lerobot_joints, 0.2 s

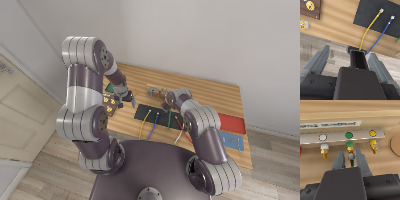R joints -23 68 38 57 55 -36 -35, 589 -86 83, 70 -23 -68, -11 -97 22, 28. L joints 6 17 28 112 0 22 -6, 379 221 281, 0 0 -100, 0 -100 0, 94. Torso joints 931. Camera 13 12 943, 54 8 -84, 15 -99 0
{"right_j1.pos": -22.5, "right_j2.pos": 68.3, "right_j3.pos": 38.0, "right_j4.pos": 56.9, "right_j5.pos": 54.7, "right_j6.pos": -36.2, "right_j7.pos": -35.5, "right_grip.pos": 30, "left_j1.pos": 5.7, "left_j2.pos": 17.0, "left_j3.pos": 28.2, "left_j4.pos": 112.4, "left_j5.pos": 0.1, "left_j6.pos": 22.4, "left_j7.pos": -5.8, "left_grip.pos": 100, "t1.pos": 930.6}

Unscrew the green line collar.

{"right_j1.pos": -17.8, "right_j2.pos": 62.5, "right_j3.pos": 47.5, "right_j4.pos": 53.7, "right_j5.pos": 34.6, "right_j6.pos": -31.7, "right_j7.pos": -12.9, "right_grip.pos": 30, "left_j1.pos": 5.6, "left_j2.pos": 17.0, "left_j3.pos": 28.2, "left_j4.pos": 112.5, "left_j5.pos": 0.0, "left_j6.pos": 22.3, "left_j7.pos": -5.7, "left_grip.pos": 100, "t1.pos": 930.6}
